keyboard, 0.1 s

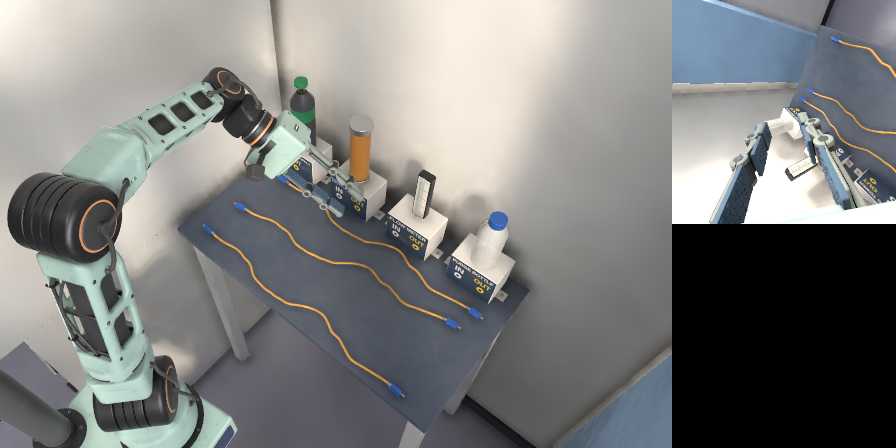R 11 798 624, 73 64 -25, -68 73 -11, 40. Base. Camera 1167, 0 82 58, 100 0 0

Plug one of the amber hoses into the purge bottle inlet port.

> d6 f6 i3 e3
